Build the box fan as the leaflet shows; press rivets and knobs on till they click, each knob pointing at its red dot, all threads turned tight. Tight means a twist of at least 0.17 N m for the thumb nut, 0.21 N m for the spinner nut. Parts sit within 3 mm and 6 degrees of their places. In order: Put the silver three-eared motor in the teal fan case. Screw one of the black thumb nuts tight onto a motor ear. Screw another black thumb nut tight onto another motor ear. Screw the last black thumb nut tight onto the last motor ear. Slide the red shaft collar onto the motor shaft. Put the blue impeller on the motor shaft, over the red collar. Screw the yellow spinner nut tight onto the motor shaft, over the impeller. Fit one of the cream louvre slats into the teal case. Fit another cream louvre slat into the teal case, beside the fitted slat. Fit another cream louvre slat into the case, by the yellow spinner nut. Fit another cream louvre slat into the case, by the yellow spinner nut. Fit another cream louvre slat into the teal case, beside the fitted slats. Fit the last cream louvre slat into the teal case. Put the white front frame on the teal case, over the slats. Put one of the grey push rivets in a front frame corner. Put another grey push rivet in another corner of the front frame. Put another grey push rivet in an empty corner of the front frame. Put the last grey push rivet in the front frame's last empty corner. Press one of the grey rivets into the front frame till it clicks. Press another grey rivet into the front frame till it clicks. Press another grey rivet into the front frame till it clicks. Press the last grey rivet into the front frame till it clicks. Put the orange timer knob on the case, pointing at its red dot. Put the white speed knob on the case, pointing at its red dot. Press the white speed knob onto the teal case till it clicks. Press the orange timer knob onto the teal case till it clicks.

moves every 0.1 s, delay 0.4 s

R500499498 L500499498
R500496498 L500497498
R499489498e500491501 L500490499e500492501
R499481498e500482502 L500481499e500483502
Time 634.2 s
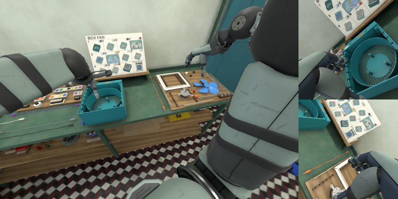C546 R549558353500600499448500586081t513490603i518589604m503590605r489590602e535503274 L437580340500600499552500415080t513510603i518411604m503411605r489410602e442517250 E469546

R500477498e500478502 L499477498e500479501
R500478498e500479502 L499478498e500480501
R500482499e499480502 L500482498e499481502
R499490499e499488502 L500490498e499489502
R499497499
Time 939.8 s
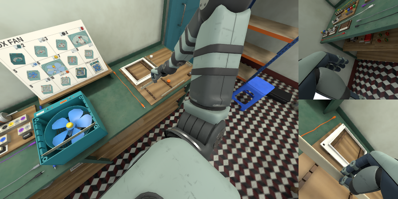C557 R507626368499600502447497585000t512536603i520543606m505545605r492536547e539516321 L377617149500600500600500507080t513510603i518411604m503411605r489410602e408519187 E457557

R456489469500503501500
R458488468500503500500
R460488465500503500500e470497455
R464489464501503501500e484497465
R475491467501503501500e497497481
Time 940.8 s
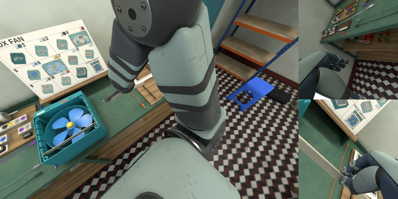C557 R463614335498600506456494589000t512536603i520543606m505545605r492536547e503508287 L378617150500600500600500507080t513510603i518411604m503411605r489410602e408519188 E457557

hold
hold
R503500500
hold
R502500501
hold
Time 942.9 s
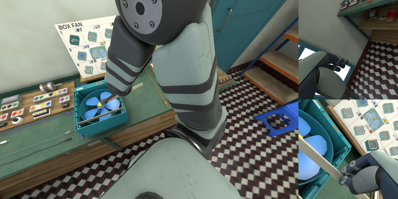C557 R462613333498600506456494590000t512536603i520543606m505545605r492536547e506507287 L378617150500600501600500507080t513510603i518411604m503411605r489410602e409519189 E457557

hold
hold
hold
hold
hold
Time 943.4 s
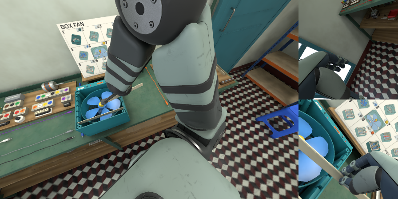C557 R462613332497600505456494590000t512536603i520543606m505545605r492536547e503507286 L377617149500600500600500507080t513510603i518411604m503411605r489410602e408519187 E457557

Re505500512
Re512501527
Re515504535
Re515507536
R501499500e514510535
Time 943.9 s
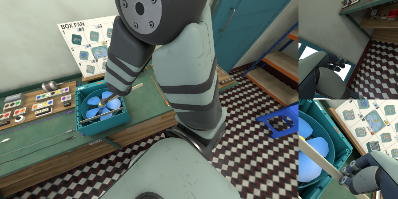C557 R462613332497600505456494590000t512536603i520543606m505545605r492536547e504507286 L377617150500600500600500507080t513510603i518411604m503411605r489410602e408519187 E457557

Re512513534
Re511515534
R501500499e508517531
R489500494501501501500e492513513
R474500486502502501500e472507492
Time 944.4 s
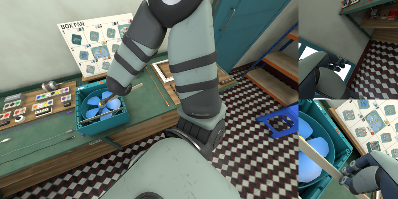C557 R462613332497600505456494590000t512536603i520543606m505545605r492536547e511510304 L377617149500600500600500507080t513510603i518411604m503411605r489410602e408519187 E457557

R462500478502502501500
R455500473502502501500
R453501472502503501500
R455501474502503502500e460516475
R469508482e469519485
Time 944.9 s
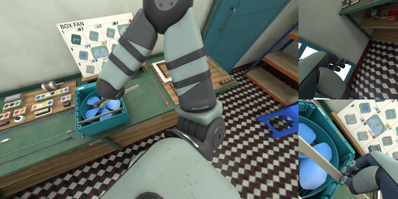C557 R454613328497600507458492590000t512536603i520543606m505545605r492536547e509516313 L377616149500600500600500507080t513510603i518411604m503411605r489410602e408519187 E457557

R485517491501500501500e478518492
R495514497
hold
hold
hold
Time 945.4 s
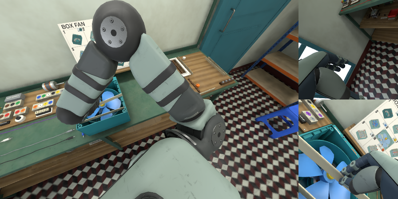C557 R432616316495599511461489592000t512536603i520543606m505545605r492536547e489523300 L378617150500600500600500507080t513510603i518411604m503411605r489410602e408519188 E457557

R501501500502504503500
R500502499503507506500
R500502498504508507500
R500503498504507506500
R501505499502504504500
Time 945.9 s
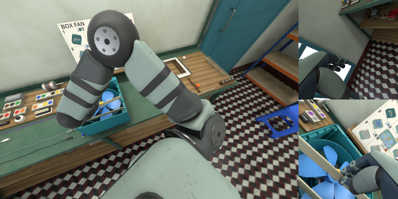C557 R431618316494599511462487592000t512536603i520543606m505545605r492536547e485526299 L378617150500600500600500507080t513510603i518411604m503411605r489410602e408519187 E457557

R502505501
R504505502500500500500t510541467i491471480m498475480
R505504502500500499500
R504505500501500498500e496506502
R502508499501500497500e493511503
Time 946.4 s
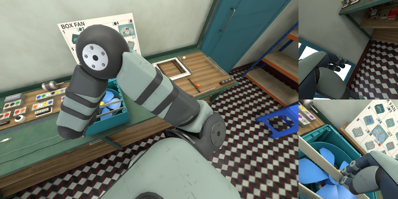C557 R430621316487597518474479594000t512536603i520543606m505545605r492536547e481529294 L378617150500600500600500507080t513510603i518411604m503411605r489410602e408519188 E457557

R501510500501500497500e492513503
R501511500e493513503
R502510500e494511502
R502508500e495508500
Re497505500
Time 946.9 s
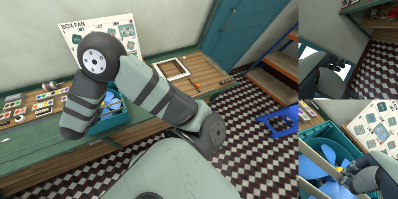C557 R431625316490598519473479594000t512535603i520543606m505545605r492536547e479532295 L378617150500600500600500507080t513510603i518411604m503411605r489410602e409519188 E457557

hold
R501500500500500500500
hold
Rt507534478i493477486m498480486
Rt502513495i498492497m499493496
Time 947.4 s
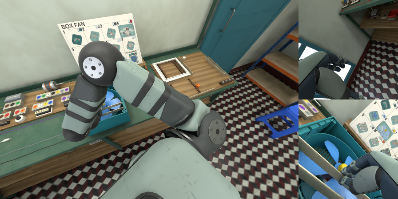C557 R431629316491598519473479594000t512536603i520543606m505545605r492536547e476536296 L378617150500600500600500507080t513510603i518411604m503411605r489410602e408519187 E457557

Rt500499500i500501500m499500500
Rm500501500
Ri499501500
Rt500500499m501500499
R502499500t501498499i500502499m500502499
R502491500t501493500i500509499m500507500r500499502
R502482501t501491501i500511498m500509500r500499504
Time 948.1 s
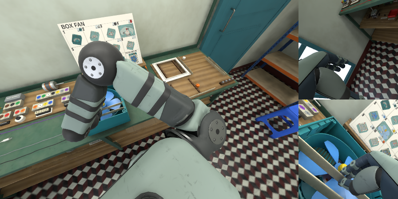C557 R431628316491598519473479594000t512533604i520545606m504547605r492536547e476537296 L378617150500600500600500507080t513510603i518411604m503411605r489410602e408519187 E457557

R506476504499502500500t500494502i500508500m500506501r500499504
R512475510498504499500t500497501i500503500m500501500r500499505
R523482521495508498500i500499501r500499504e522479511
R533491532491512498500m500499500r500499504e526482520
R537495536490514498500e529488530
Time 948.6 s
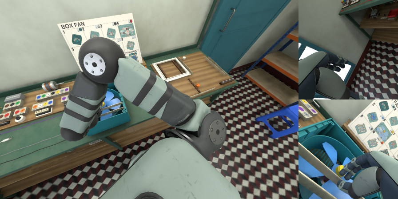C557 R431625316491598519473479594012t513528603i520551605m505552605r492535549e478534296 L378617150500600500600500507080t513510603i518411604m503411605r489410602e408519187 E457557

R537496535491514498500
R530497528492511499500
R521498519495507499500
R511498509498504499500
hold
